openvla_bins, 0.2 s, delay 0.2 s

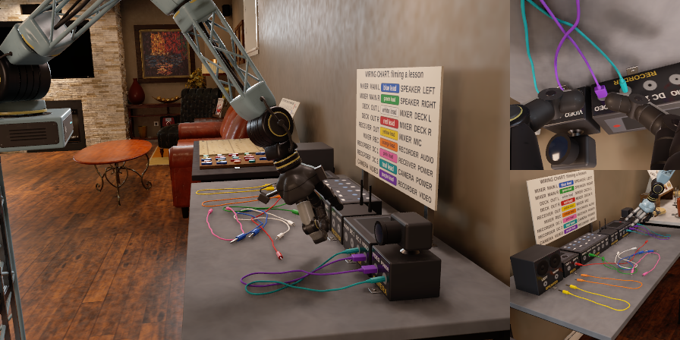R 161 148 1090, 46 88 14, 25 -28 93, 23, tips 0 -24 158, 30 123 159, 0 22 160, -30 124 157. Camera 469, -3 -98 -20

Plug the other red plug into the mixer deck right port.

122 126 136 130 151 131 38 128 128 128 128 128 128 128 128 128 128 128 128
